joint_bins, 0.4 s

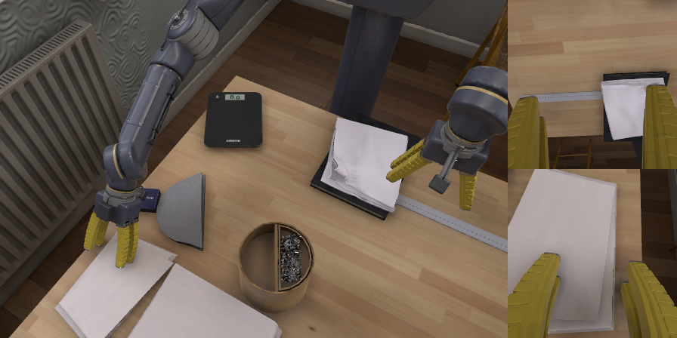R joints 61 17 -65 30 66 -39 25, 899 -296 19, 64 6 -76, 1 -100 -7, 75. L joints 82 52 -83 113 124 -114 101, 532 281 257, 0 0 -100, 5 -100 0, 110. Camera 1060 189 914, -50 -28 -82, -49 87 0

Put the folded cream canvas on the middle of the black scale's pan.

128 128 129 132 128 127 132 81 128 128 128 128 128 128 128 255
